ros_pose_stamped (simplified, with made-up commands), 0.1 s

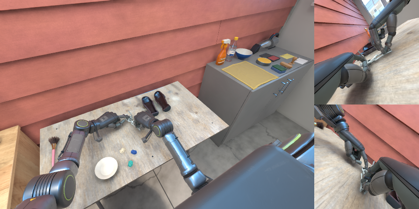R 654 -216 24, 40 7 -92, 89 21 40, 0, tips 19 52 147, 29 63 149, 7 60 148, -12 50 72, -26 47 65. L 738 -118 -6, 14 -40 -91, -33 84 -42, 0, tips 39 -93 113, 33 -132 144, 6 -48 76, -12 -44 70, -26 -45 65. Camera 120 -40 738, 62 -35 -70, -49 -87 0
right_pose: {position: {x: 0.6535, y: -0.2156, z: 0.0239}, orientation: {x: 0.609, y: 0.766, z: 0.152, w: 0.138}}
right_gripper: {position: 0.0000}
right_thumb: {thumb_x: 0.0191, thumb_y: 0.0522, thumb_z: 0.1467}
right_index: {index_x: 0.0287, index_y: 0.0629, index_z: 0.1494}
right_middle: {middle_x: 0.0069, middle_y: 0.0596, middle_z: 0.1475}
right_ring: {ring_x: -0.0117, ring_y: 0.0495, ring_z: 0.0720}
right_little: {little_x: -0.0258, little_y: 0.0474, little_z: 0.0654}
left_pose: {position: {x: 0.7382, y: -0.1177, z: -0.0064}, orientation: {x: -0.179, y: 0.960, z: -0.214, w: 0.034}}
left_gripper: {position: 0.0000}
left_thumb: {thumb_x: 0.0395, thumb_y: -0.0933, thumb_z: 0.1129}
left_index: {index_x: 0.0327, index_y: -0.1325, index_z: 0.1439}
left_middle: {middle_x: 0.0061, middle_y: -0.0477, middle_z: 0.0764}
left_ring: {ring_x: -0.0116, ring_y: -0.0445, ring_z: 0.0699}
left_little: {little_x: -0.0262, little_y: -0.0450, little_z: 0.0648}

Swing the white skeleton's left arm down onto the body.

right_pose: {position: {x: 0.6545, y: -0.2164, z: 0.0304}, orientation: {x: 0.611, y: 0.768, z: 0.142, w: 0.131}}
right_thumb: {thumb_x: 0.0190, thumb_y: 0.0569, thumb_z: 0.1458}
right_index: {index_x: 0.0276, index_y: 0.0577, index_z: 0.1483}
right_middle: {middle_x: 0.0069, middle_y: 0.0575, middle_z: 0.1485}
right_ring: {ring_x: -0.0117, ring_y: 0.0490, ring_z: 0.0725}
right_little: {little_x: -0.0254, little_y: 0.0474, little_z: 0.0655}
left_pose: {position: {x: 0.7359, y: -0.1134, z: -0.0252}, orientation: {x: -0.177, y: 0.966, z: -0.184, w: 0.031}}
left_thumb: {thumb_x: 0.0394, thumb_y: -0.0933, thumb_z: 0.1129}
left_index: {index_x: 0.0310, index_y: -0.0972, index_z: 0.1502}
left_middle: {middle_x: 0.0061, middle_y: -0.0472, middle_z: 0.0767}
left_ring: {ring_x: -0.0116, ring_y: -0.0440, ring_z: 0.0703}
left_little: {little_x: -0.0256, little_y: -0.0444, little_z: 0.0650}
